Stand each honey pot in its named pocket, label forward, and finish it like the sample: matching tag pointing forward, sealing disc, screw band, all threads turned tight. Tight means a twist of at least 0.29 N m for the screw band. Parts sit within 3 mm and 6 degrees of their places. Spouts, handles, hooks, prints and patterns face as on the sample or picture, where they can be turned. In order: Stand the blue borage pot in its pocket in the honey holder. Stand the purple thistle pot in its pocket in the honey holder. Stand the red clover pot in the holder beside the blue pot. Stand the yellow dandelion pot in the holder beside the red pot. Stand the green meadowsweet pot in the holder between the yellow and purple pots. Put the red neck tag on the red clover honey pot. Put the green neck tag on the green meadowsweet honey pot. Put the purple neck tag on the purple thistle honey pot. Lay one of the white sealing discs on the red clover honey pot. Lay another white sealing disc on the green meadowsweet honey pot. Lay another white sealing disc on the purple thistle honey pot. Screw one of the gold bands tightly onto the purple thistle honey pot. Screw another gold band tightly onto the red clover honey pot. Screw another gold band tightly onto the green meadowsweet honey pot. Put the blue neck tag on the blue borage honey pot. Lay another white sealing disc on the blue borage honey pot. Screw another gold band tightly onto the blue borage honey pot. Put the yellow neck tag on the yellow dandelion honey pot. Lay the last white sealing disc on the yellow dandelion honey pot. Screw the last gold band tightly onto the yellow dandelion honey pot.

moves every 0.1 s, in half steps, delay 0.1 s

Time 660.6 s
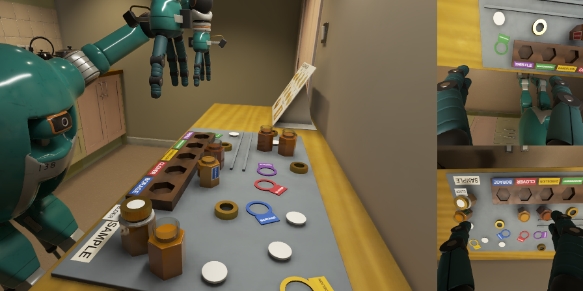C521 R472516379501600500515499599126t500425646i512574647m488574647e417473331 L482526476501600500485500401126t500575645i512426647m488426647e429481528

hold
B502502498
B508508494
B516515489
B523522484
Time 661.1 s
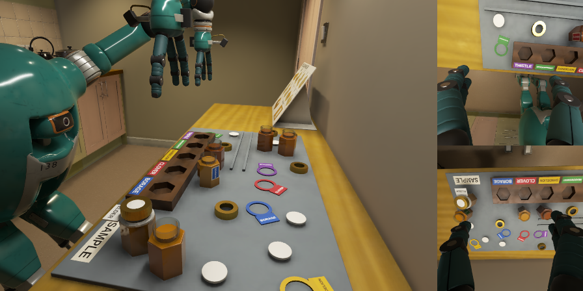C521 R473515379501600501516499599126t500425646i512574647m488574647e418473332 L484525476501600500484500401126t500575645i512426647m488426647e431481528

B529527480
B533531477
B534532476
B533531476
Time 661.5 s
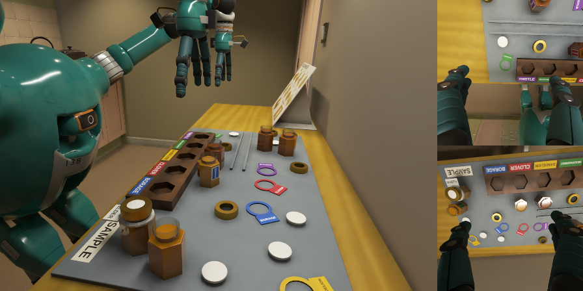C521 R486516382501600500522499597126t500425646i512574647m488574647e426473337 L502525478501600500478500403126t500575645i512426647m488426647e450481532

B530528478
B526524482
B519518486
B511510492
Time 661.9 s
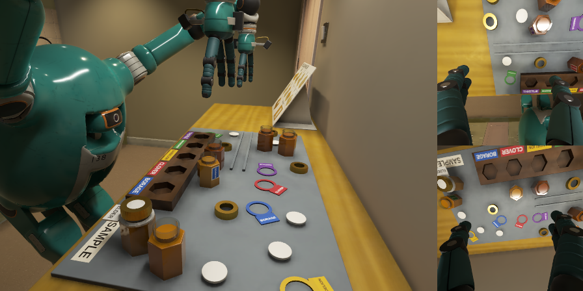C521 R497516383501600500528500596126t500425646i512574647m488574647e435473342 L520526478500600500472500404126t500575645i512426647m488426647e472481535

hold
hold
hold
hold
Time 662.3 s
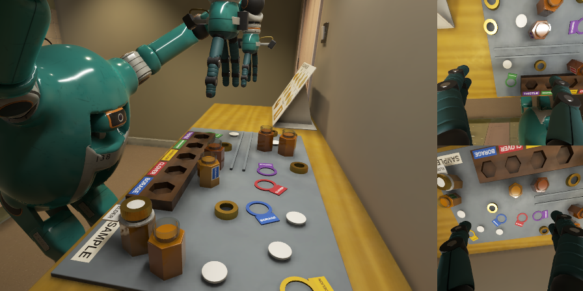C521 R498516382501600500529499596126t500425646i512574647m488574647e437473343 L521525477501600500471500404126t500575645i512426647m488426647e477481536

hold
hold
hold
R495508504500482500500t500501500i500499500m500499500 L502502495t500498500i500502500m500502500
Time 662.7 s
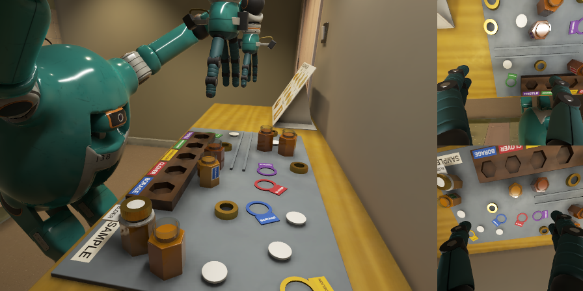C521 R498516383501600500529500596126t500425646i512574647m488574647e437473343 L522526477501600500471500404126t500575645i512426647m488426647e477481536

R493518508500462500500t500510500i500490500m500490500 L505506491t500490500i500510500m500510500
R491524509501450502500t500512500i500488500m500488500 L508508485t500488500i500512500m500512500
R492524511501444502500t500511500i500489500m500489500 L509508482t500489500i500511500m500511500
R492524511500442500500t500508499i500490499m500490499 L510510480t500492500i500511500m500511500
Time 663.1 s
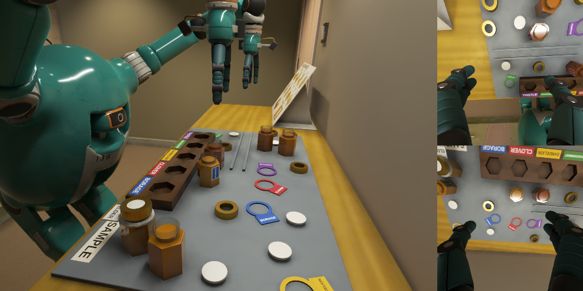C521 R497520384500600500501500600111t500435646i512563647m488563647e438475341 L523527475501600500471500404112t500565646i512436647m488436647e478481534

R491524509502442499500t500506500i500489500m500489500 L512512479t500494500i500511500m500511500
R491524509502442499500t500506500i500489500m500489500 L514514473t500494500i500511500m500511500
R493524508500442500500t500506500i500488500m500488500 L515516471t500494500i500511500m500511500
R495522507500440500500t500507500i500489500m500489500 L517520467t500493500i500511500m500511500
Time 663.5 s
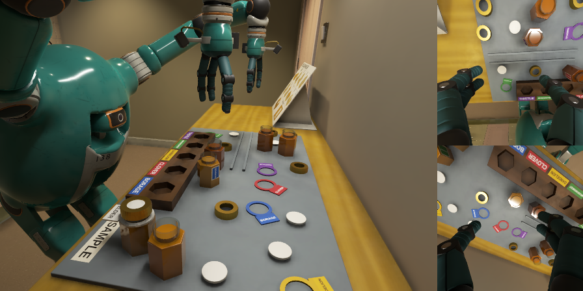C521 R495525386501600501458500591091t500443646i512551647m488551647e439479339 L526529470500600500471500404091t500557646i512449647m488449647e480481530

R495522507501440502500t500508500i500489500m500489500e505512496 L519522466t500493500i500511500m500511500
R494522505501442502500t500508500i500495500m500495500 L518524464t500492500i500504500m500504500
R495522507500442500500t500509500i500495500m500495500 L518524464t500491500i500505500m500505500
R495522507500442500500t500509500 L518524464t500491500i500504500m500504500
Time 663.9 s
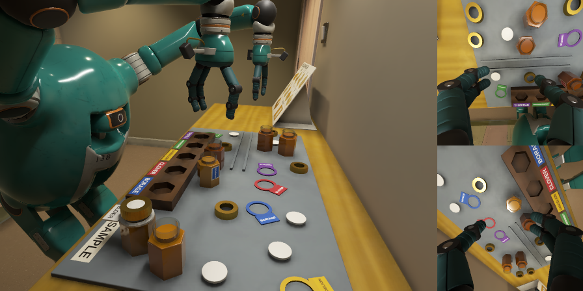C521 R494530388500600501423499564072t500452646i512541647m488541647e440482338 L529534462500600500471500404073t500548646i512459647m488459647e484482523

R494524505500442500500t500499500i500499500m500499500 L517524467500500500500t500496500i500500499m500500499
R495524504500442500500t500507499i500491499m500491499 L515524471t500494499i500508499m500508499
R495522504502442499500t500503500i500499500m500499500 L514524473t500498500i500501500m500501500
R495524504500440500500 L513522476t500493499i500506500m500506500
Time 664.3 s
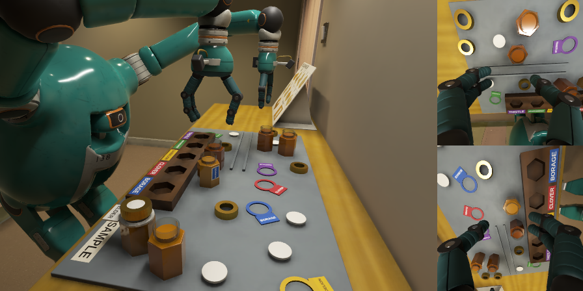C521 R493535389500600500403500525061t500458646i512536647m488536647e442486336 L533540455500600500471500404061t500541646i512463646m488463646e488484516

R497524504500440500500t500502500e505514496 L512522479t500498500i500498500m500498500e508502476
R495526504500442500500e505514496 L509522482t500499500
R497524504500442500500e504516494 L506520486
R497526504500442500500e506520495 L505522491
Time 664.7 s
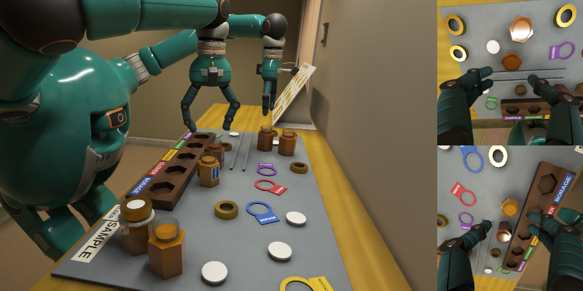C521 R492540390500600500402500481059t500461646i512537647m488537647e443489335 L535544451500600500471500404058t500538646i512463646m488463646e490485511

R497528504500442500500e506520495 L505520493
R498528501502444499500e504518494 L505516496
R498528501503448501500 L501514497
R500524500500464500500 L499512498
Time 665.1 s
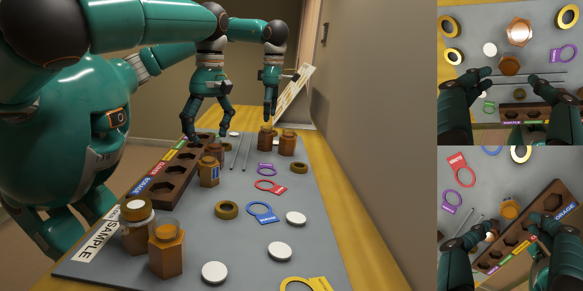C521 R491546391500600500418500442059t500461645i512537647m488537647e444493334 L536548450500600500471500404059t500538646i512463646m488463646e491486510

R501516502500480500500 L500508500
R500508500
hold
R500500500
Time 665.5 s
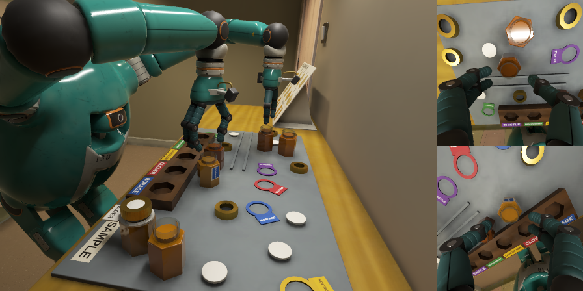C521 R491549391500600500427500432059t500461645i512537647m488537647e445496333 L536550450500600500471500404059t500538646i512463646m488463646e492487510

hold
R500502500500498500500t500504500i500496500m500496500
R503514501500484500500t500505500i500495500m500495500
R504528500500472500500t500505500i500495500m500495500
R503536501500476500500t500505500i500495500m500495500
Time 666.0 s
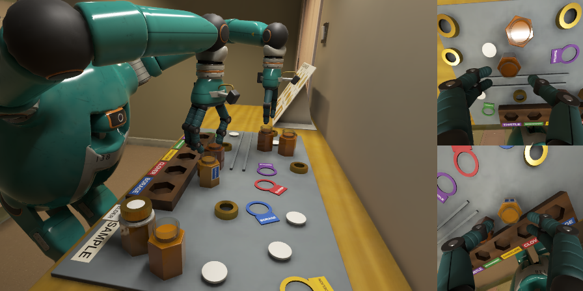C521 R492551391500600500432500426053t500464646i512534647m488534647e445497333 L536550449500600500471500404059t500538646i512463646m488463646e492487510

R501536502500486500500t500505500i500495500m500495500
R500526500t500505500i500495500m500495500
R500516500500498500500t500505500i500494500m500494500
R500508500t500505500i500494500m500494500
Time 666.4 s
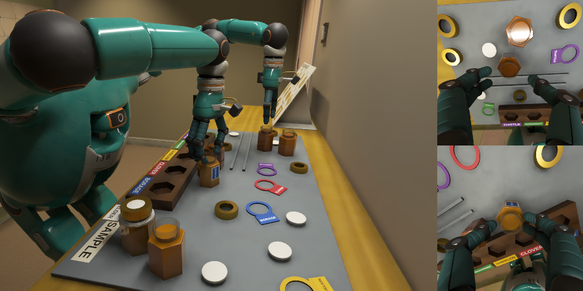C521 R492558391500600500440500420042t500470646i512529647m488529647e446501333 L536550449500600500471500404059t500538646i512463646m488463646e492487510

Rt500505500i500494500m500494500
Rt500505500i500494500m500494500
Rt500505500i500494500m500499500
Rt500505499i500496499m500496499
Rt500514495i500490496m500489496
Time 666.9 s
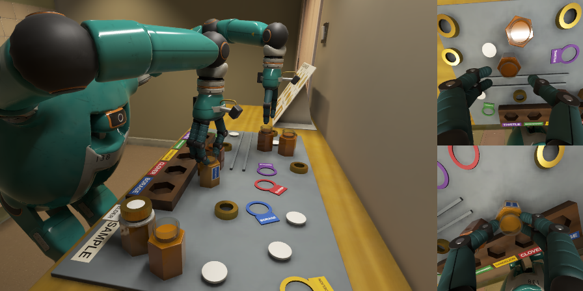C521 R492558391500600500440500420032t500474646i512523648m488524647e446501333 L536550449500600500471500404059t500538646i512463646m488463646e492487510

Rt500522491i500483494m500482494
R500498500t500524490i500482493m500481493
R500482500500508500500t500524490i500481493m500481493
R499464498499520498500
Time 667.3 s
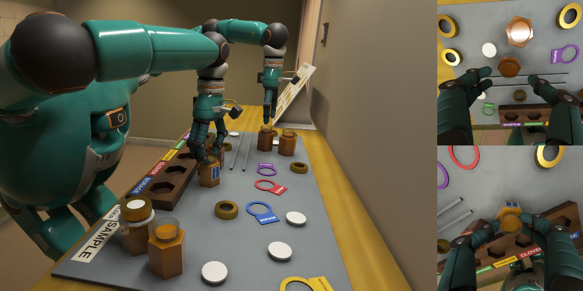C521 R492558391500600500439500421029t500476645i512523647m488523646e446501333 L536550449500600500471500404059t500538646i512463646m488463646e492487510

R494452496499548498500 L500500500
R487450491500576500500
R480456486500588500500e475464490
R473466482500590500500e471466487
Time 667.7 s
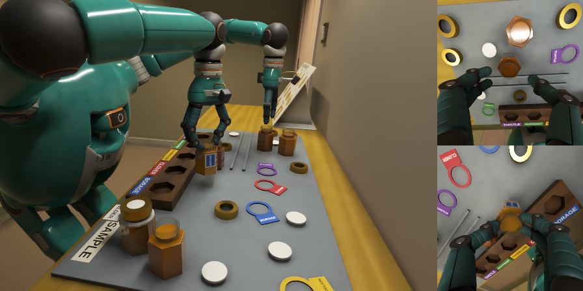C521 R490548389500600500412500452029t500476645i512523647m488523646e444496332 L536550449500600500471500404059t500538646i512463646m488463646e492487510

R470476479500590500500e466472481
R466484476498590501500
R465488475498590501500
R465492475500592500500
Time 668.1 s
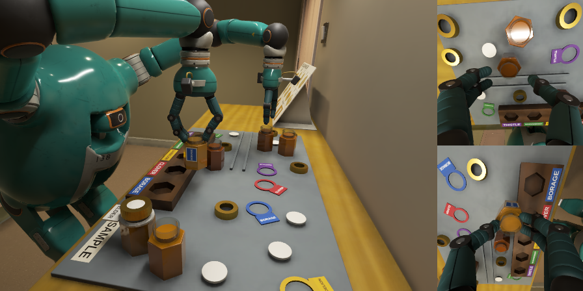C521 R483544385500600500401500517029t500476645i512523647m488523646e437490328 L536550449500600500471500404059t500538646i512463646m488463646e492487510

R465498475500592500500
R464502476500590500500e461486479
R464506476500590500500e461488479
R464508476498590501500e463492480
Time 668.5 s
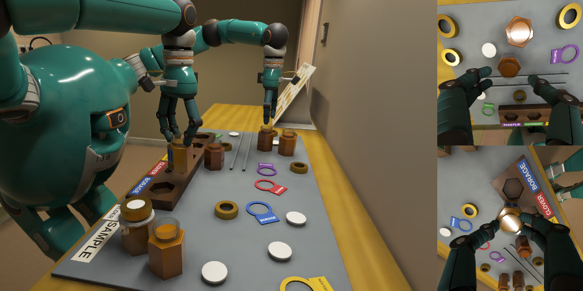C521 R476544379501600500434500575029t500476645i512523647m488523646e428488323 L536550449500600500471500404059t500538646i512463646m488463646e492487510

R463514474498590501500e461494479
R465520475500586500500e460500477
R475522481500566500500e472504483
R486522489500542500500e487504491
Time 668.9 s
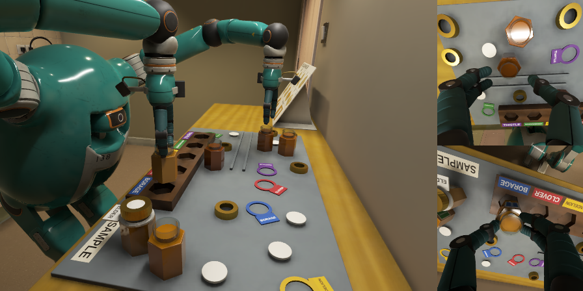C521 R468547374501600500492500600029t500476645i512523647m488523646e420487318 L536550449500600500471500404059t500538646i512463646m488463646e492487510

R494514496500520500500
hold
hold
hold
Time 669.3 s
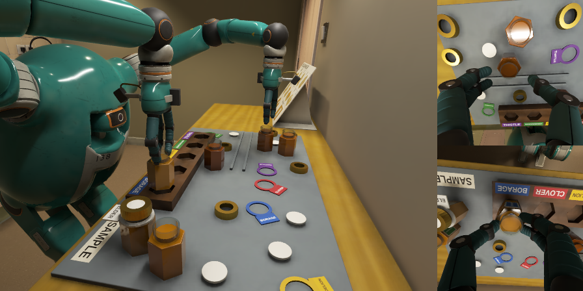C521 R467550373500600500505500600029t500476645i512523647m488523646e418487317 L536550449500600500471500404059t500538646i512463646m488463646e492487510

hold
R501500502500498500500
R501502502501496502500
R501506502
R500508500500498500500
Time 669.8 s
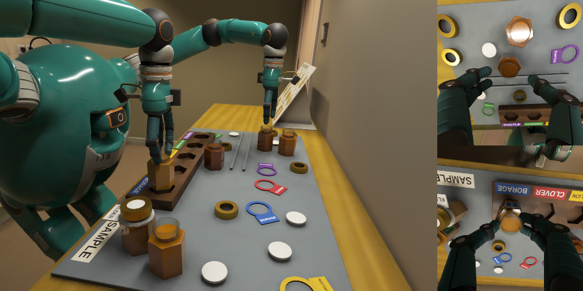C521 R467550373500600500504500600029t500476645i512523647m488523646e418487317 L536550449500600500471500404059t500538646i512463646m488463646e492487510

R500508500
R500508500
R500510500
R500510500
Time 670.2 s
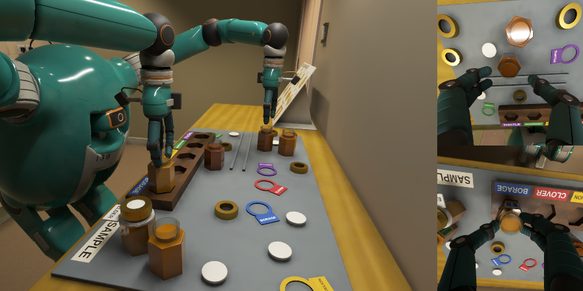C521 R467552373500600500503500600029t500476645i512523647m488523646e419488317 L536550449500600500471500404059t500538646i512463646m488463646e492487510

R498510501
R498510501
R500508500
R500508500
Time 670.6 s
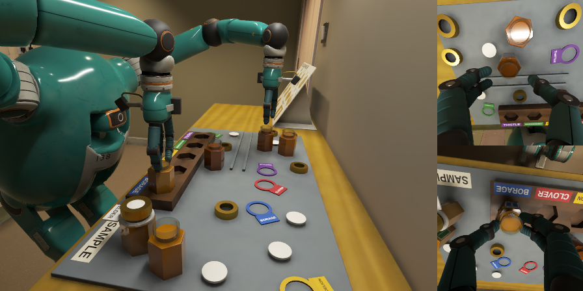C521 R467555374500600500503500600029t500476645i512523647m488523646e419489317 L536550449500600500471500404059t500538646i512463646m488463646e492487510

hold
hold
hold
Rt500512496i500490497m500490497 L500514500t500495500i500505500m500505500
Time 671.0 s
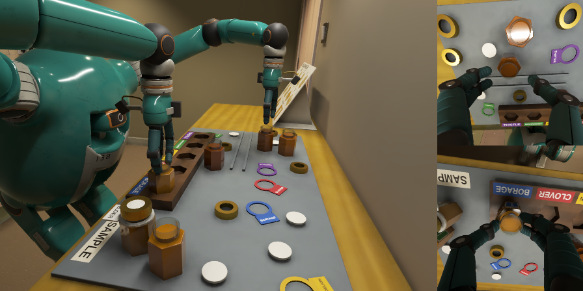C521 R467556374500600500503500600029t500476645i512523647m488523646e420489317 L536550449500600500471500404059t500538646i512463646m488463646e492487510

Rt500501500i500499500m500499500 L500530500501500502500
Rt500499500i500501500m500501500 L499538503t500495500
Rt500498500i500503500m500503500 L500536500t500495500i500505500m500505500
R500496500t500497500i500504500m500504500 L500526500t500495500i500505500m500505500
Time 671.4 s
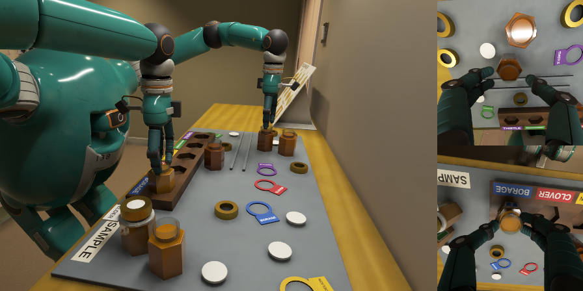C521 R467556374500600500503500600032t500474646i512524647m488524647e420489317 L536555450499600500471500404051t500534646i512467646m488467646e493489510

Rt500493500i500509500m500508500 L500516500t500495500
R500494500t500487500i500512500m500512500 L500506500t500495500i500505500m500505500
R500488500t500490500 L500502500t500495500i500505500m500505500
R500482500 Lt500494500
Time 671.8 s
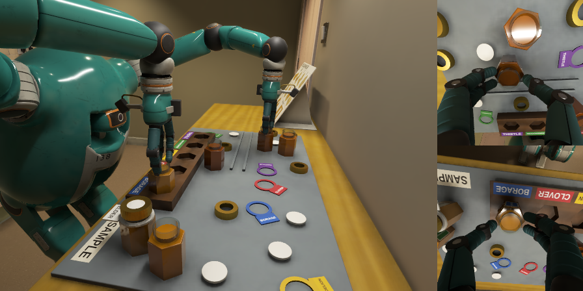C521 R467555374500600500503500600047t500468646i512531647m488531647e419489317 L536559450499600500471500404040t500528646i512471646m488471646e493491510

R501480502 Lt500495500i500504500m500504500
R504478505500494500500m500501500 Lt500497500i500505500m500499500
R506476508500488500500 Lt500495498i500503499m500503499
R512476514498484501500 Lt500486495i500509497m500510497
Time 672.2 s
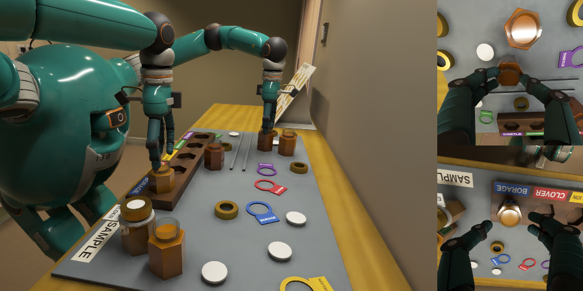C521 R467551374500600500501500600058t500462646i512537647m488537647e419488317 L536559450499600500471500404033t500524646i512475647m488474647e493491510

R515476522500482500500 L500498500t500478491i500516495m500518495
R519478526500478500500 L498482501500496500500t500477490i500518494m500519494
R520480528500474500500 L492464502500492500500t500477490i500518494
R521480530500474500500 L470454506499480498500
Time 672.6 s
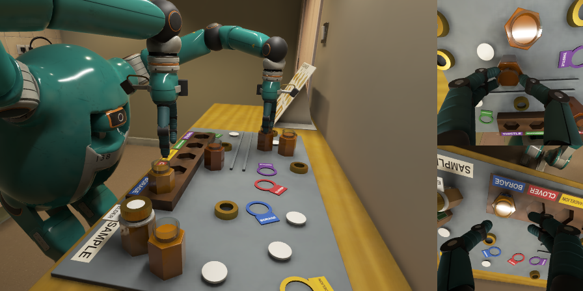C521 R470546378500600500488500599058t500462646i512537647m488537647e423486321 L536558450499600500472500404030t500522645i512476646m488475646e493490510

R520482528500476500500e526488525 L440454514502464499500t500478491i500518494
R518486527500478500500e522488523 L411460519502448499500m500519494e464458549
R517490525500480500500 L393472523500438500500e458460556
R517492521500482500500 L385482525500432500500e457468559
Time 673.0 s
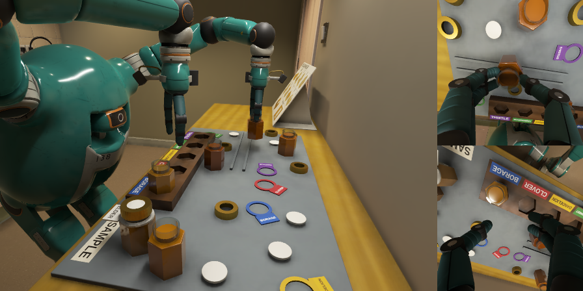C521 R475542384500600500470500595058t500462646i512537647m488537647e429484326 L524549452500600500497500400030t500522645i512476646m488475646e488483517

R514494520500486500500 L385492525500430500500e465486555
R514496520502488499500 L391496522500434500500e474500551
R512498516500488500500 L400502522501440502500e483512542
R511500513500490500500 L416506519501452502500e486508531
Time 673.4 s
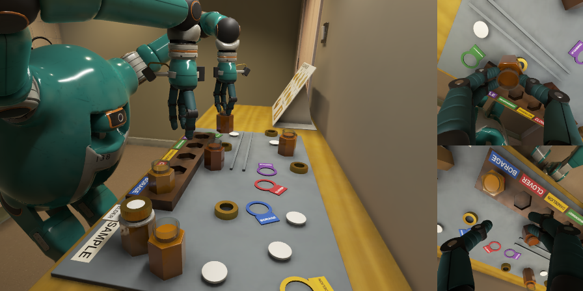C521 R478541389500600500459500591058t500462646i512537647m488537647e433484330 L499546458501600500545500411030t500522645i512476646m488475646e480479529

R508504512500494500500 L431512514501464502500e493510521
R505506506500496500500 L455514509500476500500e500514513
R504508503500496500500 L476518505501486502500
R503504501 L492512502
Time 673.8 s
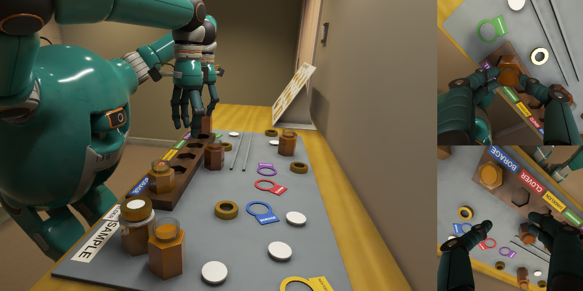C521 R480541391499600500454500589058t500462646i512537647m488537647e436484332 L484549461500600500568500427030t500522645i512476646m488475646e478482535

hold
hold
hold
L499500498
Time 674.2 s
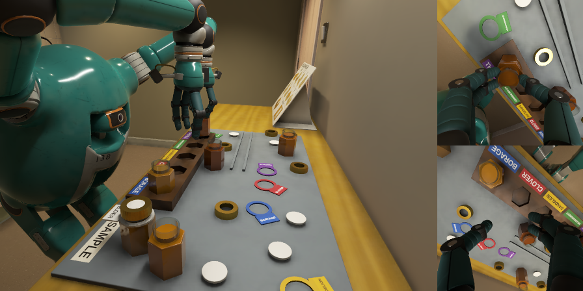C521 R480542391500600500453500588058t500462646i512537647m488537647e436484332 L483551461500600501570501428030t500522645i512476646m488475646e478483535

L497504499498500501500
L497508499
L498510501499500498500
L500510500
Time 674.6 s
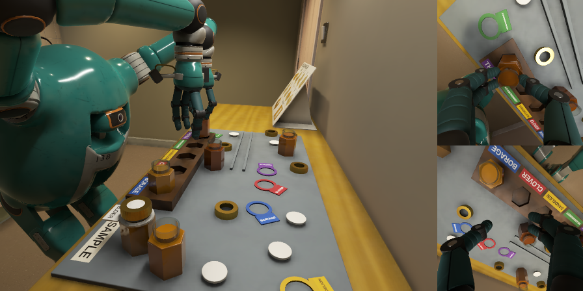C521 R480542391500600500453500588058t500462646i512537647m488537647e436484332 L483552461499600500570500428030t500522645i512476646m488475646e479483535

L500508500
L500510500
L500510500
L500510500
